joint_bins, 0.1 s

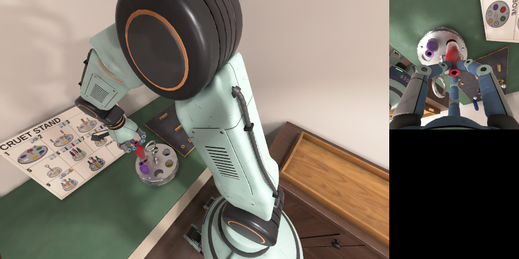R joints -11 14 110 -12 50 76, 425 53 983, 1 -13 -99, 54 -83 11, 14, tips 0 -14 147, 13 7 146, -14 8 146. Torso joints 261. Base. Camera 23 153 1504, 41 -47 -78, -76 -65 0

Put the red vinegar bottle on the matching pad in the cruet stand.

127 130 127 126 128 131 1 128 128 128 128 128 128 128 128 128 128 128 128 128
